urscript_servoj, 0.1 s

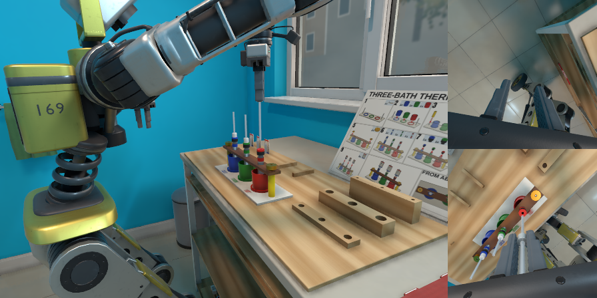R joints 122 47 -101 111 -65 95 -67, 383 -181 277, 0 0 -100, -77 -64 0, 13. L joints 103 103 -97 129 -88 97 -125, 270 410 152, 0 0 -100, 49 -87 0, 36. Torso joints 367. Base. Camera -92 -671 325, 56 78 -26, 80 -59 -5
servoj([2.1353, 0.8239, -1.7582, 1.9343, -1.1350, 1.6513, -1.1723]) # right
rq_move(224) # right
servoj([1.7982, 1.7986, -1.6864, 2.2436, -1.5438, 1.6866, -2.1839]) # left
rq_move(172) # left
set_torso([0.367])
set_base([0.000, 0.000, 0.0000])

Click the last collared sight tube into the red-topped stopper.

servoj([2.1044, 0.8381, -1.7717, 1.9631, -1.1695, 1.6206, -1.1648]) # right
rq_move(238) # right
